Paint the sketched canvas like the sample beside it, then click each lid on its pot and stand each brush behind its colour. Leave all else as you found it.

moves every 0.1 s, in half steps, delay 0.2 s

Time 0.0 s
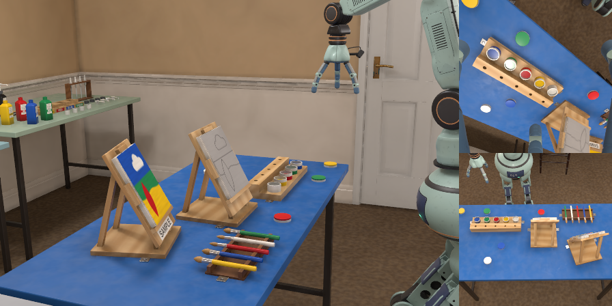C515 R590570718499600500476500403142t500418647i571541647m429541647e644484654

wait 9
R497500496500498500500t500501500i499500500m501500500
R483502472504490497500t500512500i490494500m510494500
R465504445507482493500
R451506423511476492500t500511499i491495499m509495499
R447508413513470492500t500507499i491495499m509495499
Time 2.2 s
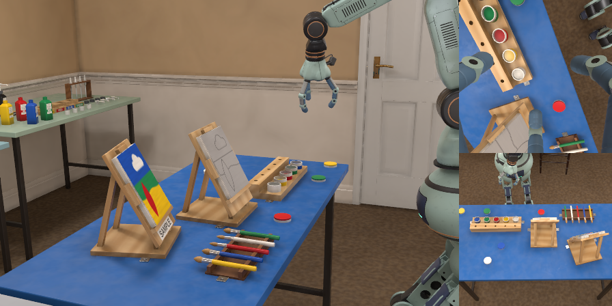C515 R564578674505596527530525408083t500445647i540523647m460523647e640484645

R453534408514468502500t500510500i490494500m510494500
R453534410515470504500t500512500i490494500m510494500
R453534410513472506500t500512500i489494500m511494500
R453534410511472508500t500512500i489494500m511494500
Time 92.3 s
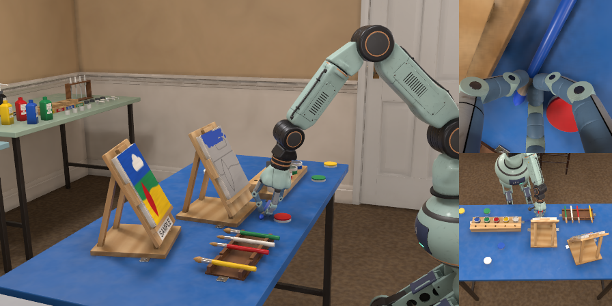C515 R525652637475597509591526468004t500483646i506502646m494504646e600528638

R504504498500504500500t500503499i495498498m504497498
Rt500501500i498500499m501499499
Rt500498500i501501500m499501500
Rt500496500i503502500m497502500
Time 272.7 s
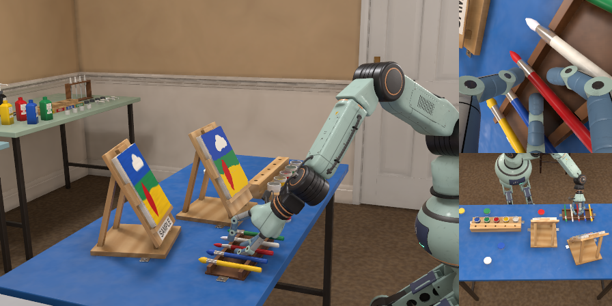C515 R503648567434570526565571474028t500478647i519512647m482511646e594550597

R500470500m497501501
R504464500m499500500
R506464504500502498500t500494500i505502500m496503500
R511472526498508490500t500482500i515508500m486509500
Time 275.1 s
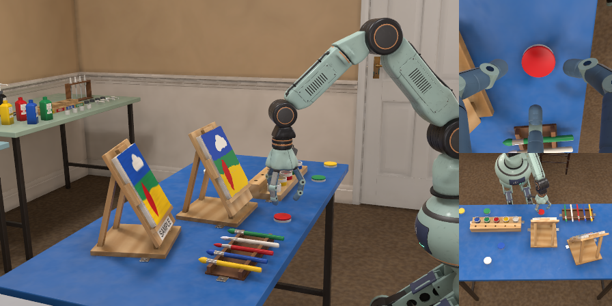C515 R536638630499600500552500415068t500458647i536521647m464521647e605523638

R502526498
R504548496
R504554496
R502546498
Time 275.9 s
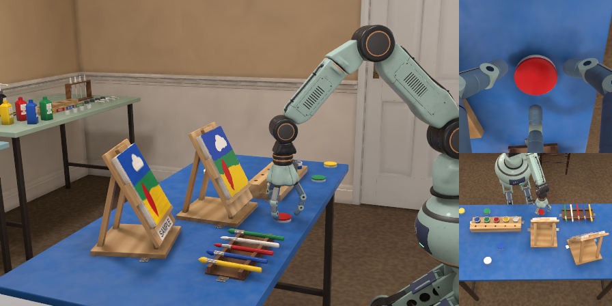C515 R537650629500600500552500415068t500458647i536521647m464521647e599528637

hold
Rt500506500i495497500m505497500
Rt500512500i489494500m511494500
Rt500512500i489494500
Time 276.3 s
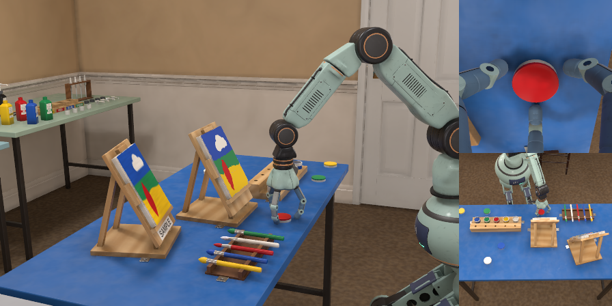C515 R537653629500600500552500415068t500458647i536521647m464521647e598529637

Rt500502499i498498499m502499499
Rt500505498i494496498m506497498
Rt500508497i490494496m510494496
Rt500510497i488494496m511493496
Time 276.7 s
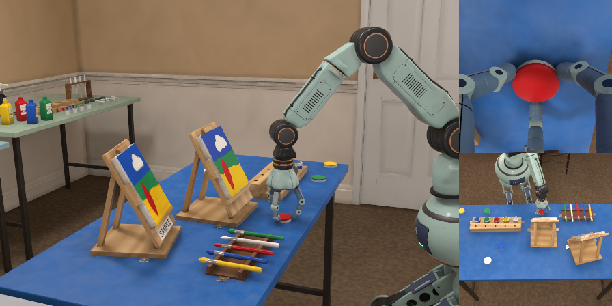C515 R537653629500600500552500415051t500467647i529517647m471517647e598529637

hold
hold
R500478500t500508498m510494497
R500458500i490493497
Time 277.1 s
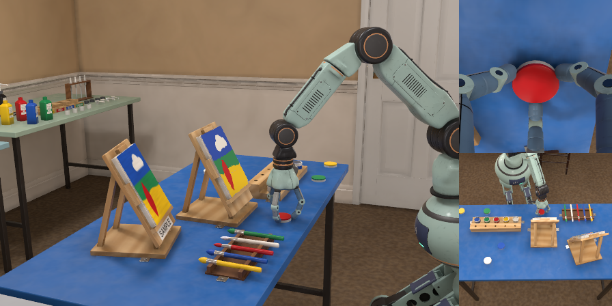C515 R537653629500600500552500415047t500469646i527516646m473516646e598529637

R500452500
R500458504
R501464530500506500500
R504466562502510500500
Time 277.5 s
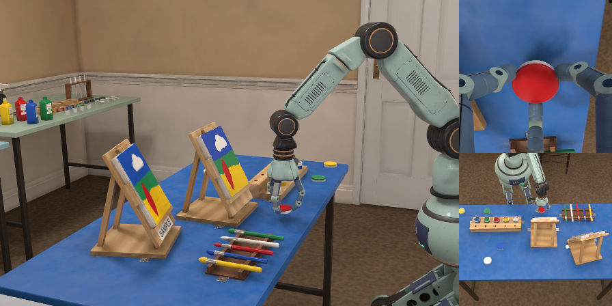C515 R537645629499600500552500415047t500469646i527516646m473516646e602526638

R505468586502514500500
R507470600502516500500
R508472604502516502500
R510478608502516500500
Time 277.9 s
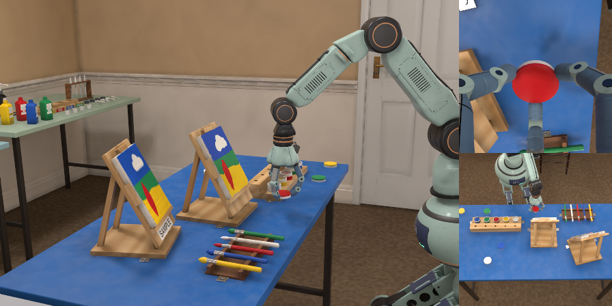C515 R538637644499600501545501411047t500469646i527516646m473516646e606522642

R510486608502516498500
R510492608502516498500
R512498610500516498500
R514502610500514498500
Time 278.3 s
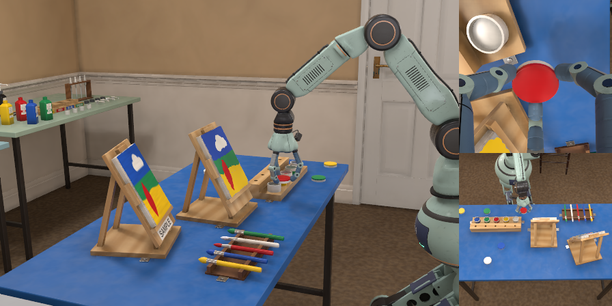C515 R540633667499600501534501406047t500469646i528516646m473516646e609521650

R514508610500514498500
R514510610500514498500
R512508610500512498500
R510504606500510500500
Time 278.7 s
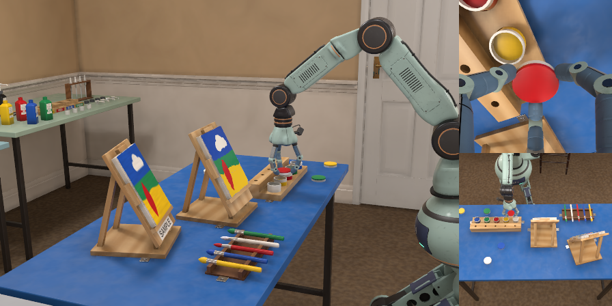C515 R543634691501600500523500403047t500469646i528516646m473516646e608523659

R509500590500510502500
R506498568502508502500
R503498536
hold
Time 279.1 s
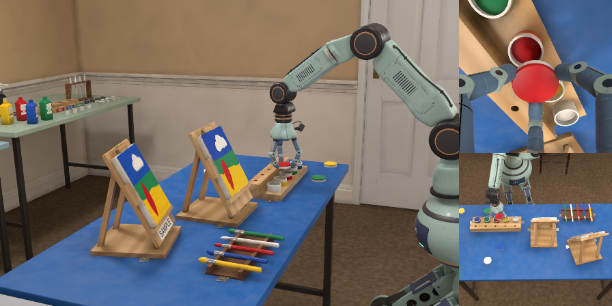C515 R545634712501600499515499401047t500469646i528516646m473516646e606528669

hold
hold
R500500500
R500502500502500500500
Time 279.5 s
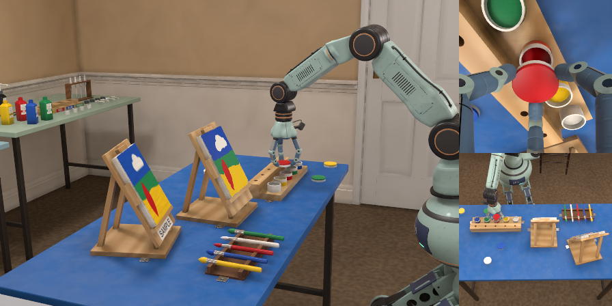C515 R545634715501600500515500401047t500469646i528516646m473516646e606529671

R502518500508500490500
R504532500515500479500
R500534500519500477500
R500524500515500483500
R506514504510500490500
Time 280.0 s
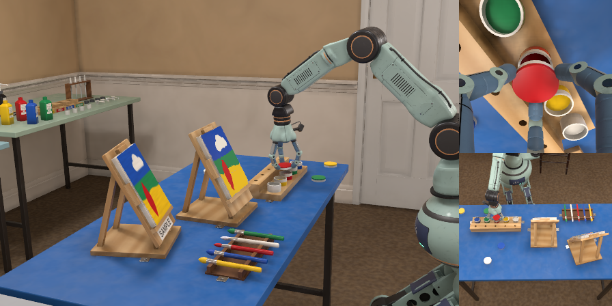C515 R546638715508600506515505401047t500469646i528516646m473516646e603531670

R510506508502500498500m509493497
R510504508490500510500
R506506506483500521500
R504506504483500523500
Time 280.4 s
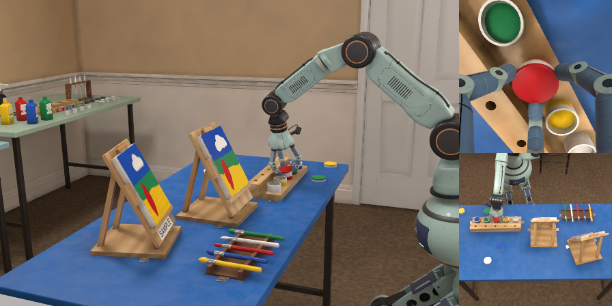C515 R547642716516598513516510402047t500469646i527516646m473516646e600534670

R502504504487500518500t500506498i493496497m508495497
R500502502492500510500t500502499i497498499m503498499
R500500500496500504500t500499500i501500500m499501500
Rt500497500i503501500m497502500
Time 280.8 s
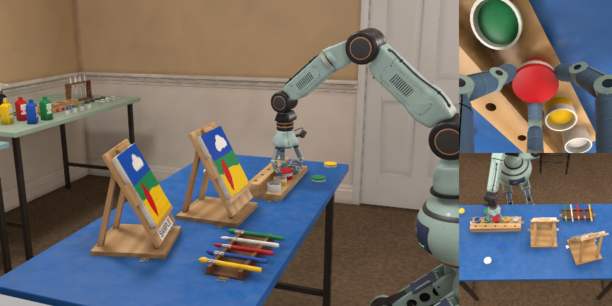C515 R547643716502600502515502401047t500468646i527516646m472515646e604532673

Rt500495500i504502500m496503500
Rt500494500i505503500m495503500
Rt500496500m497502500
hold
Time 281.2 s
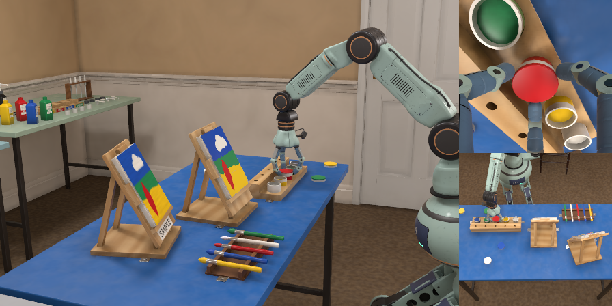C515 R547643716500600500515500401053t500465646i530517646m470517646e605531673

hold
R500490500
R500478498
R500472498
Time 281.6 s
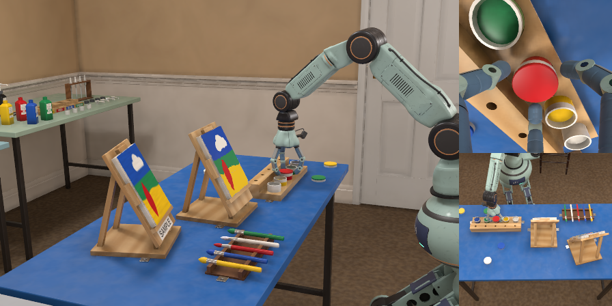C515 R547643716500600500515500401061t500461646i533519646m467519646e605531673

R500476500
R500484500
R500490500
hold
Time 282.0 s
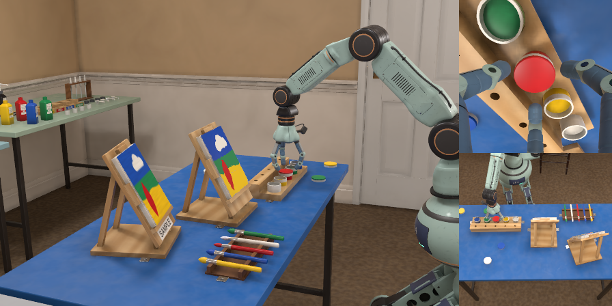C515 R547638716500600500515500401061t500461646i534519646m467519646e606529672

hold
Rt500505500i495497500m505498500
Rt500511500i490494500m510495500
Rt500511500i490494500m510494500
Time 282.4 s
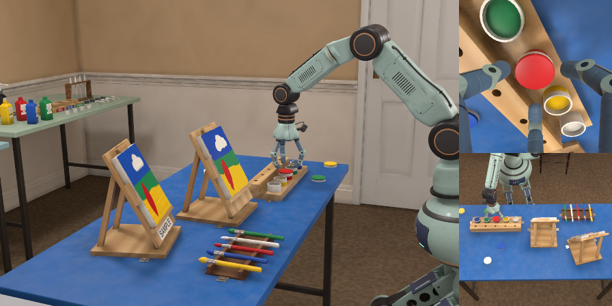C515 R547636716500600500515500401061t500461646i533519646m467519646e607529672

Rt500511500i490494500m510494500
Rt500511500i490494500m510494500
Rt500511500i490494500m510494500
Rt500512500i490494500m510494500
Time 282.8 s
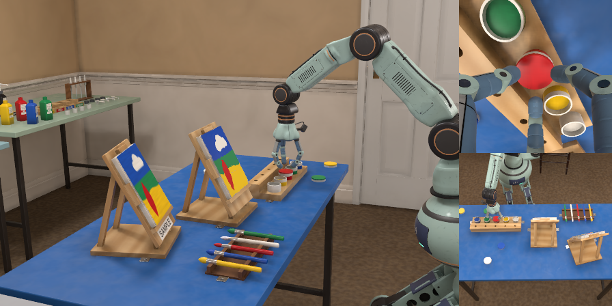C515 R547636716500600500515500401036t500474646i522513646m478513646e607529672

Rt500502499i498499499m502499499
Rt500504498i494497497m506496497
Rt500501500i499499500m501499500
Rt500505499i495497498m505497498
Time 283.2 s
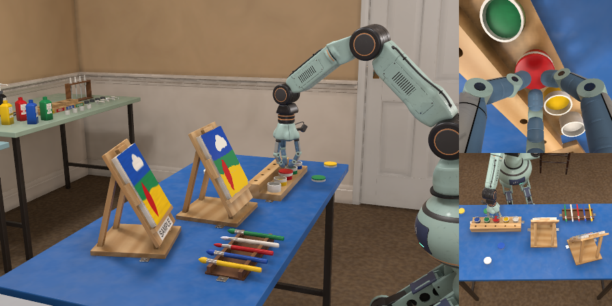C515 R547636716500600500515500401015t500485646i514508646m486508646e607529672

Rt500507498i492496497m508496497
Rt500502501i498499501m502499501
Rt500499501i501501501m499501501
Rt500502500i497498499m503499499
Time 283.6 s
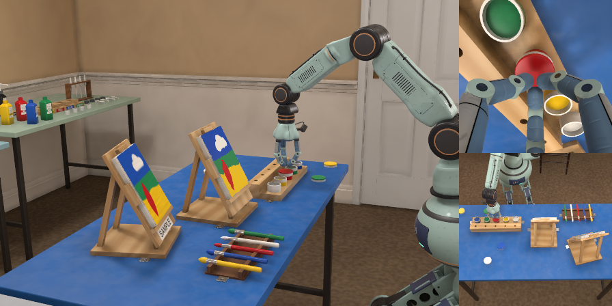C515 R547636716500600500515500401002t500490644i508505644m492504644e607529672

Rt500499500i500500501m500500501
Rt500503499i496498499m504498499
Rt500498501i503502502m497502502
Rt500502500i498499499m502499499
Rt500498501i502501501m498501501
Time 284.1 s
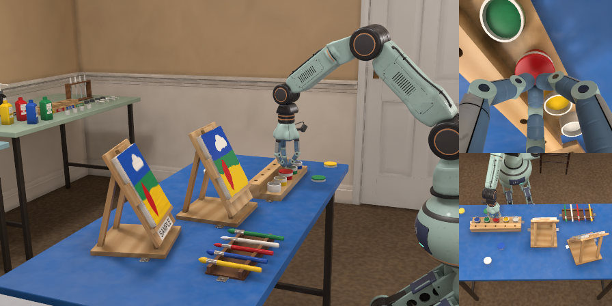C515 R547636716500600500515500401002t500490646i508505645m492505645e607529672

R500502500t500502500i497498499m503498499
Rt500499501i501501501m498501501
R500502500i501501501
R500502500m498501501
R500504500
hold
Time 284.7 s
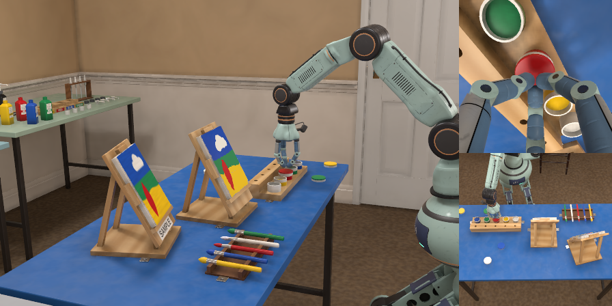C515 R547637716500600500515500401004t500490647i508505646m491505646e607529672

R500502500
R500502500
hold
hold
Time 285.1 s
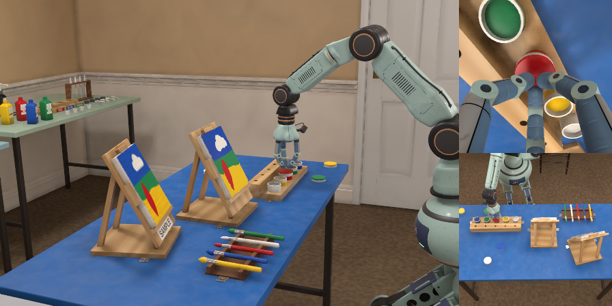C515 R547637716500600500515500401005t500490647i509505646m491505646e606529672

hold
R500512500
R500522498
R500522498
R500518500
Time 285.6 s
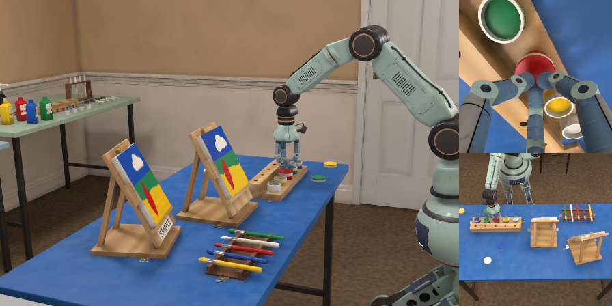C515 R547638716500600500515500401005t500490647i509505646m491505646e606530672

R502524500
R502528500
R500528500t500499501i501500501
Rt500498501
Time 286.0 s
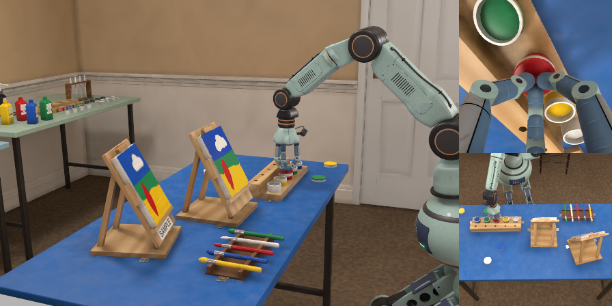C515 R547640716499600501515501401005t500490646i509506646m491506646e605530672

Rm500499501
Ri501499501
R500522500t500490501i507503501m493503501
R500496500t500476501i520510501m480510501
R500464500t500460499i535519500m466519500
R500440502t500467499i529517500
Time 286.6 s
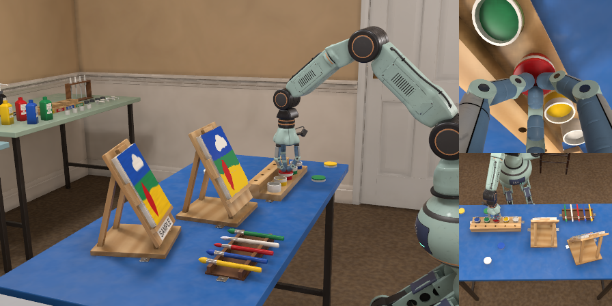C515 R547640716500600500515500401017t500482646i514508646m486507646e606530672

R506436502t500487499i514509499m486509499
R526468509498502498500t500501501i501502500m498502500
R551498518498506496500t500506501i497499500m503499500
R573516526498506496500
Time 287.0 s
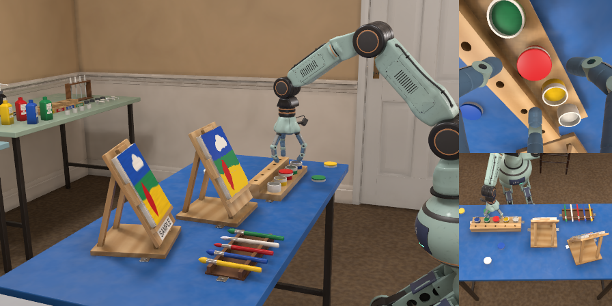C515 R548629716500600500515500401076t500453646i539523646m460523646e609527670

R585520529498504496500
R591526531500500500500
R585528531502496504500
R571524528
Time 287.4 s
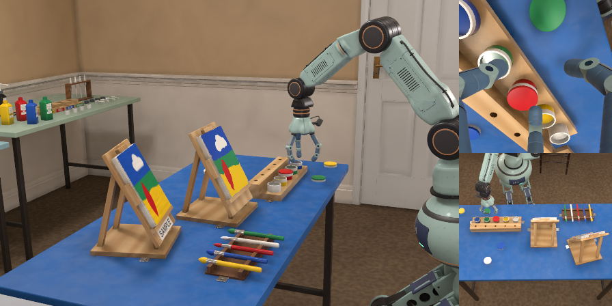C515 R564633722502600498511498401069t500458647i537522646m463521646e614523672

R553518522502498500500
R528510513
hold
R500500500500500500500
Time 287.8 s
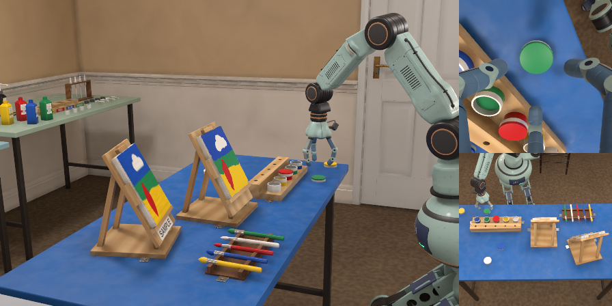C515 R578638727500600500513500401069t500458647i537522646m463521646e619521674

hold
hold
R500526500
R498550500
R498554500
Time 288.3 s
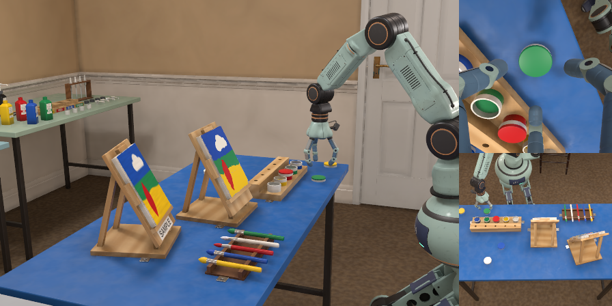C515 R578638727500600500514500401069t500458647i537522646m463521646e620521674

R500546498
R502538498
R500532500
R500518500
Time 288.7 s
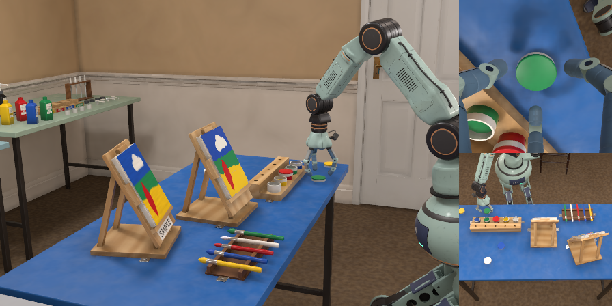C515 R578648727500600500513500401069t500458647i537522646m463521646e616525678

hold
hold
Rt500506500i495497500m505497500
Rt500512500i490494500m510494500
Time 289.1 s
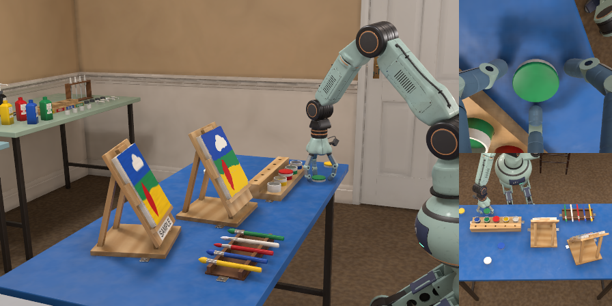C515 R578653727500600500513500401069t500458647i537522646m463521646e614527680

Rt500512500i490494500
Rt500505500i490494500m510494500
Rt500505500i496497500m504498500
Rt500503499i497498499
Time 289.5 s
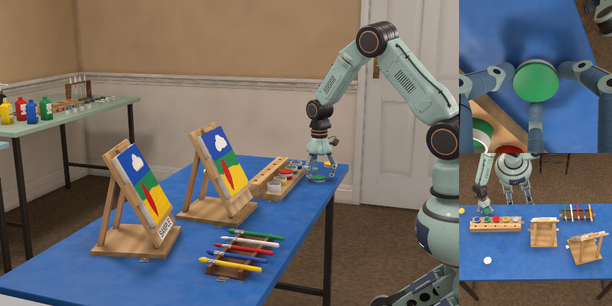C515 R578653727500600500513500401051t500468647i530517647m470517646e614527680

Rt500508497i493496497m506497497
Rt500510497i488494496m511494496
Rt500509497i489494496
hold
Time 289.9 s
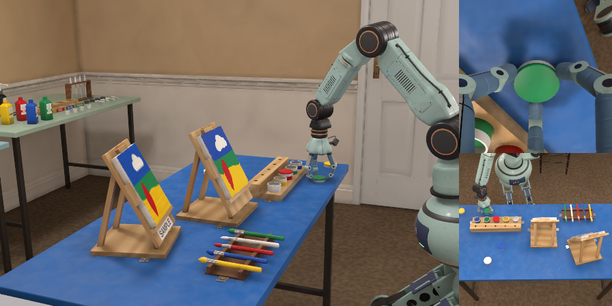C515 R578653727500600500513500401048t500469647i528516647m472516647e614527680

hold
R500480500
R500458500
R500452500
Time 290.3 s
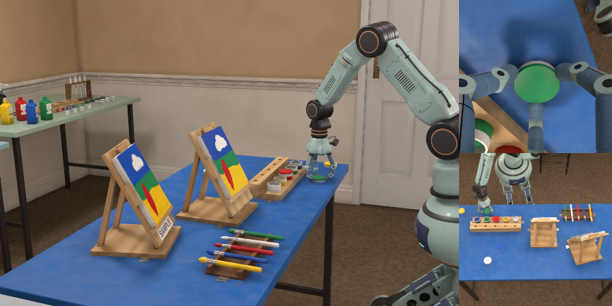C515 R578653727500600500513500401047t500470646i528516646m472517646e614527680

R496458500
R482458501502498502500
R464458501504498504500
R446458504504498504500
